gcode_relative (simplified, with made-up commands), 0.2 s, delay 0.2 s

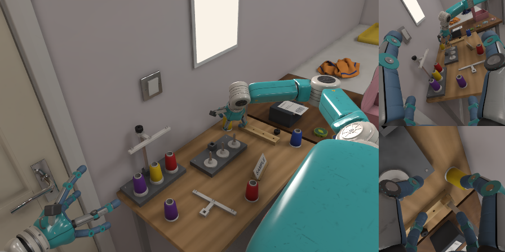R 529 -438 117, 36 -37 -86, 4 -91 41, 69, tips 0 -41 123, 42 0 123, 0 41 124, -41 0 123. L 462 245 325, 5 -99 -11, -94 -9 33, 126, tips 0 73 123, 73 0 123, 0 -73 123, -73 0 123. Base. Camera 5 450 821, 53 -62 -58, -79 -61 -5

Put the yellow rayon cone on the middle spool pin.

T1 G91 G1 X7.3 Y-8.5 Z-5.4 A-2.9 B-4.8 C-3.3 S69.2
